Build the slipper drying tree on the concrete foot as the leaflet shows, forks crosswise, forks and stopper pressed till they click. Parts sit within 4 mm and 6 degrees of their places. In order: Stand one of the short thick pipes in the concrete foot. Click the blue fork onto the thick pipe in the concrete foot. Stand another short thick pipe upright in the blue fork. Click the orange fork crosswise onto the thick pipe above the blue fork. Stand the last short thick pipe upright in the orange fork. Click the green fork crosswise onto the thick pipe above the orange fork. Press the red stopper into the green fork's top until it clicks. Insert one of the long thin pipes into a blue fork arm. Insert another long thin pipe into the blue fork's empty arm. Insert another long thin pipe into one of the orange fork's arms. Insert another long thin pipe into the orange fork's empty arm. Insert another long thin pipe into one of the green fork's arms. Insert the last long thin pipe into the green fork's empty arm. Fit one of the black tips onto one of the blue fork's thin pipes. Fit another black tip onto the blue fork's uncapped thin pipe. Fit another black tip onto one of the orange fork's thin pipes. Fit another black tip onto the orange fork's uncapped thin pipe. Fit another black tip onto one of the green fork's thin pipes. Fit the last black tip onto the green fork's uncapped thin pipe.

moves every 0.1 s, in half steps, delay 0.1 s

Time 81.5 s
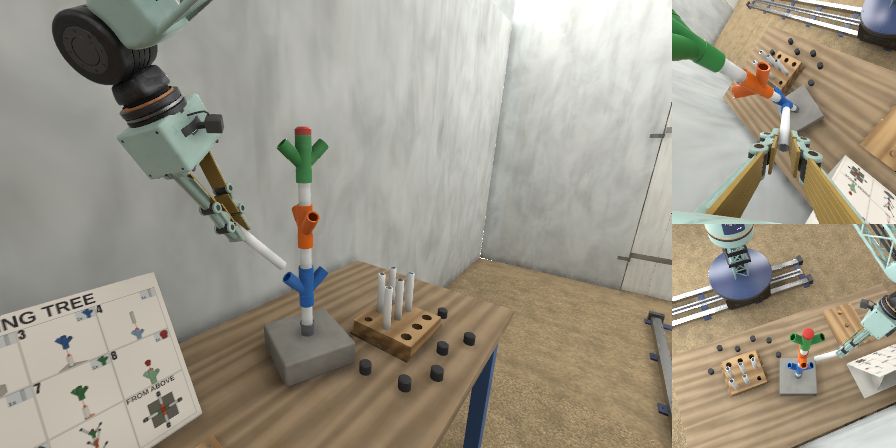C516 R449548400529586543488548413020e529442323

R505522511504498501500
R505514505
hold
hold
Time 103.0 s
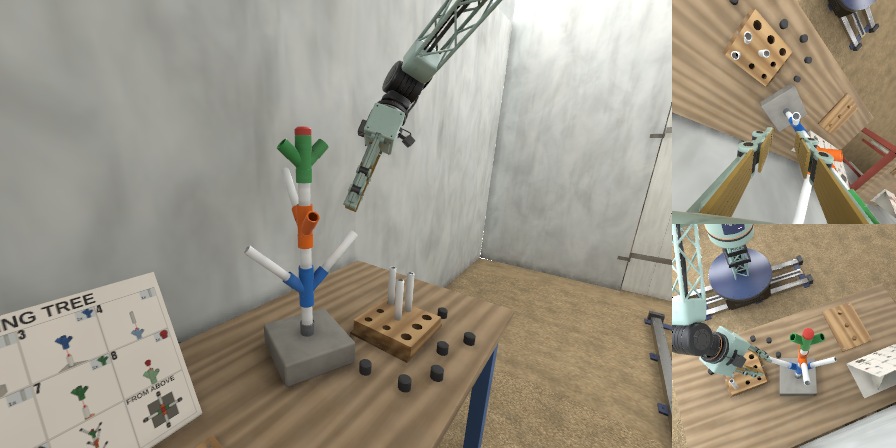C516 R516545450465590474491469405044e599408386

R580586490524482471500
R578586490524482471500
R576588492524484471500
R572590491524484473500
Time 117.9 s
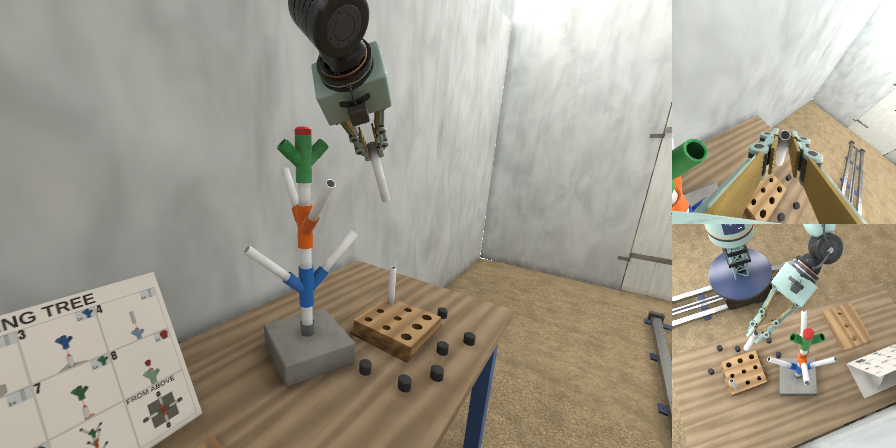C516 R518503435529553580594470486020e570378324

R438404468508498485500
R434408465508498485500
R430412463510498485500
R427414460512496485500
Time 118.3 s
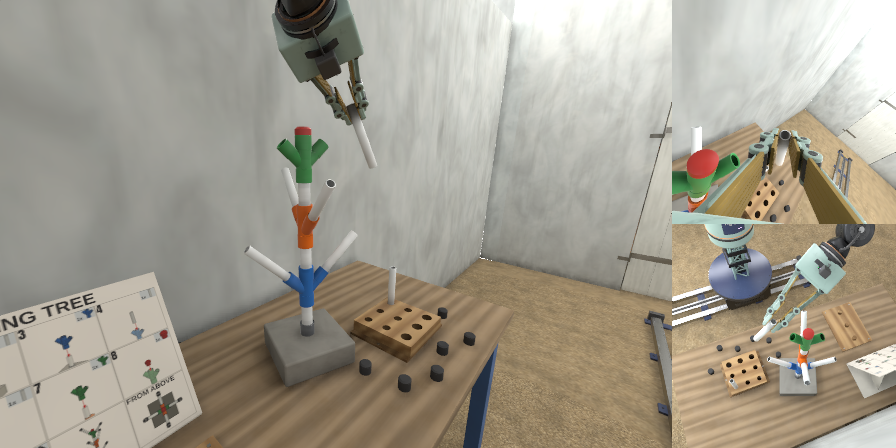C516 R505483428532548582591462487020e567377316

R423420460510496485500
R417428459510496485500
R409438456510496487500
R403448453512496485500
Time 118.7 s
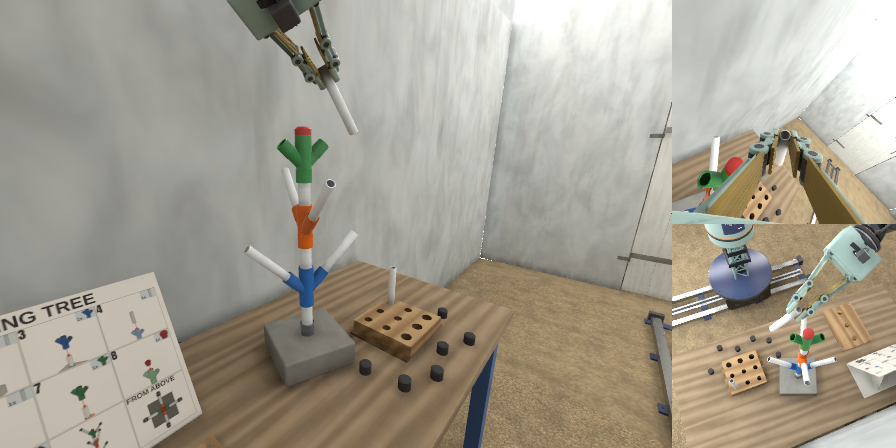C516 R490467419534542584588454487020e559382309

R397468452512496485500
R393486452512496485500
R393508454514496486500
R393526454514494486500
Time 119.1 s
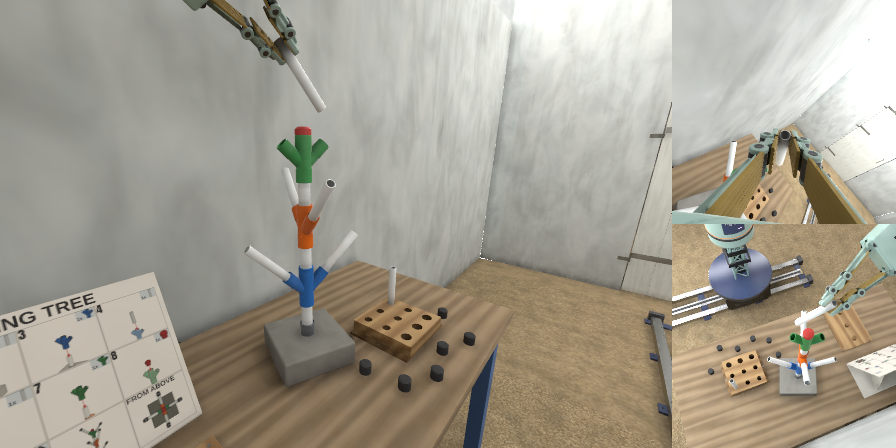C516 R469461409537536586583447487020e544399304

R399544459512494485500
R408550462512494487500
R435558475
R463560487509496495500
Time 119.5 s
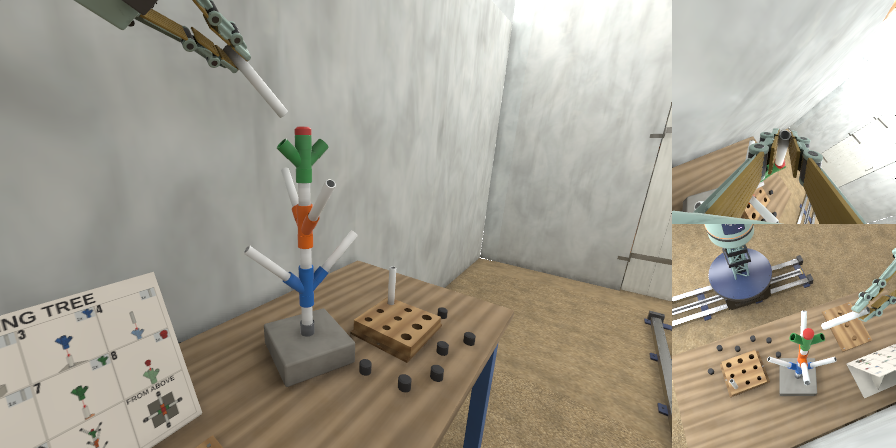C516 R450469401538529588579440485020e529422300

R490552501
R505542507
R511524508498498500500
R507512505
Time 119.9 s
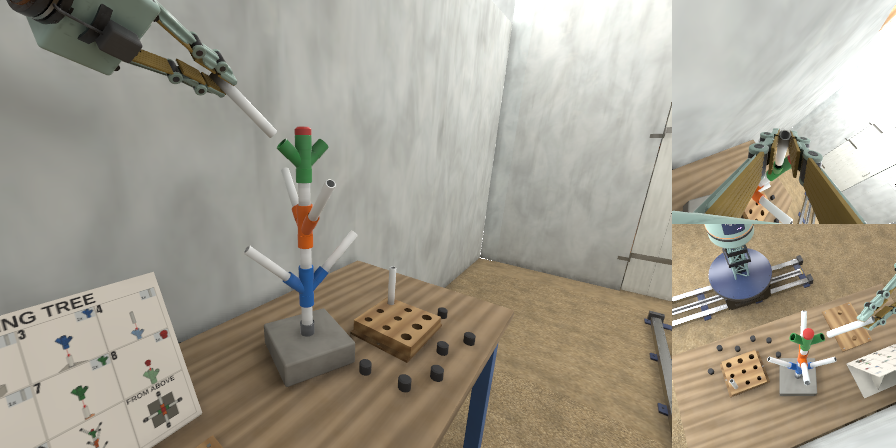C516 R448478401537524590578439484020e528426300

R504504503
hold
hold
R506504503
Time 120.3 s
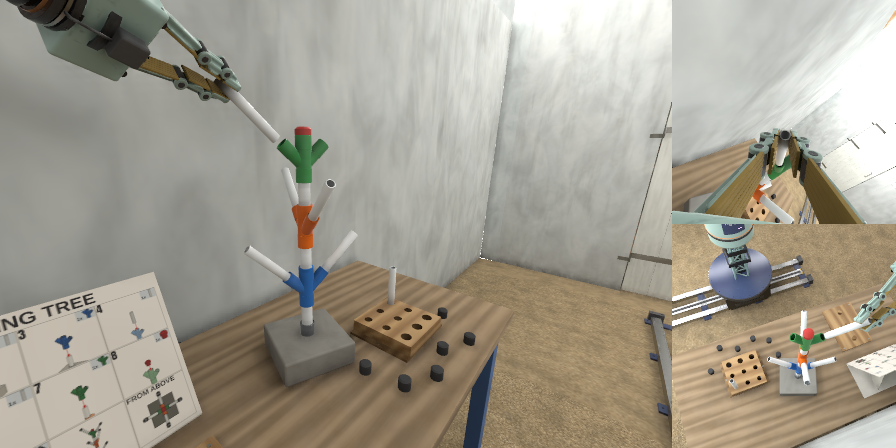C516 R449479401537526589578439485020e528425300

R511510506
R513512506
R511514506
R513516506498502500500
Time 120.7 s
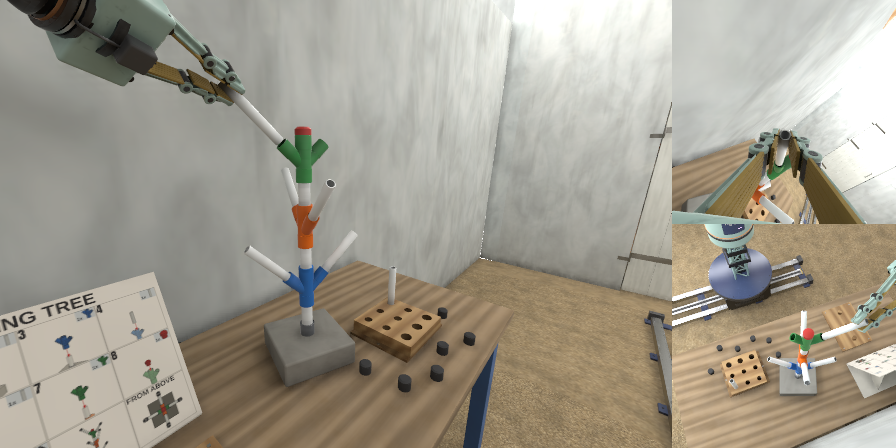C516 R451481402537525590578439485020e529423301

R517520510
R521524511
R521522511
R515518508
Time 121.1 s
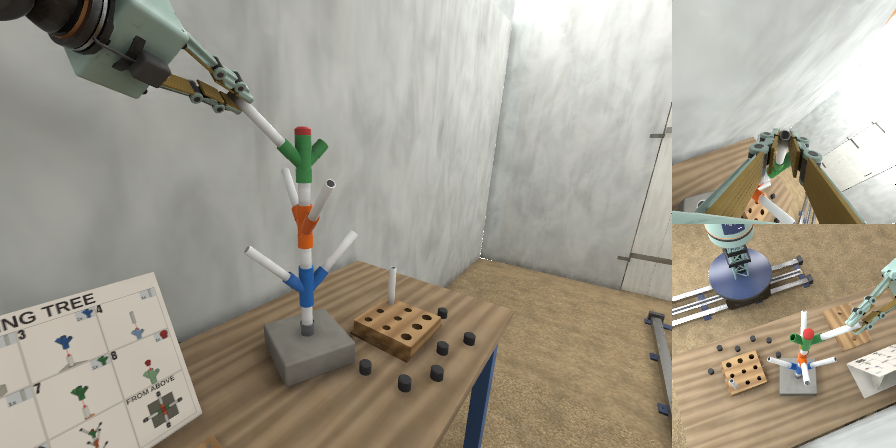C516 R454486404537525589578439485020e530422302

R509510505
hold
R502504500
hold
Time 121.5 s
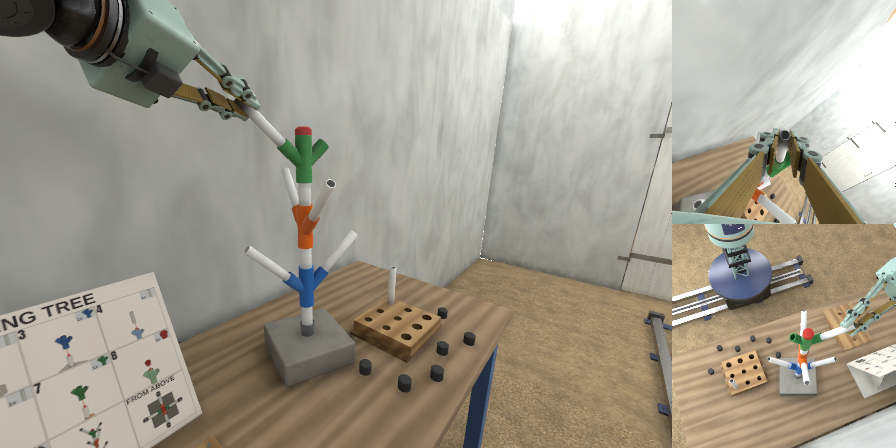C516 R456487405537525589578439485020e530421303

hold
R502504502498500502524
hold
hold
hold
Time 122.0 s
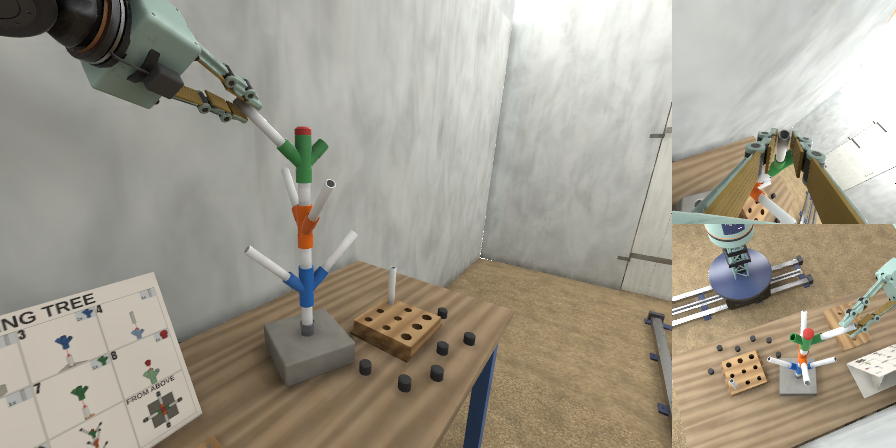C516 R456488405537526589578439485042e531421303

hold
hold
hold
hold
R495494491
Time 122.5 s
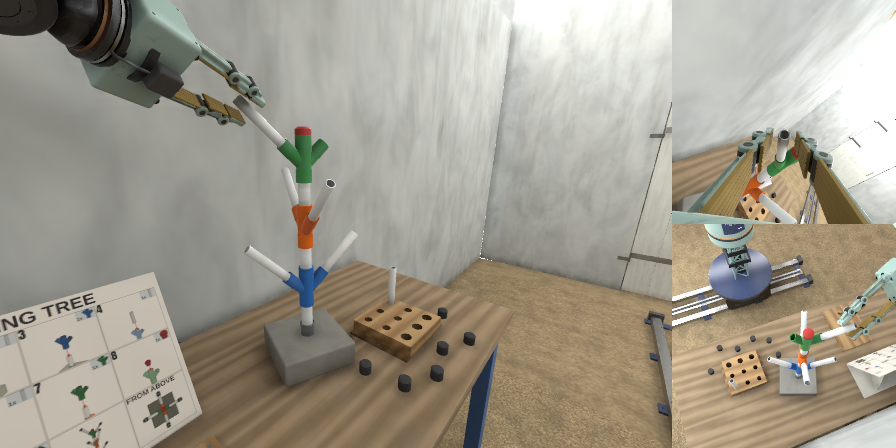C516 R456488405537526589578439485044e531421303

R493488479
R487476460
R487472448
R501478446500502502500
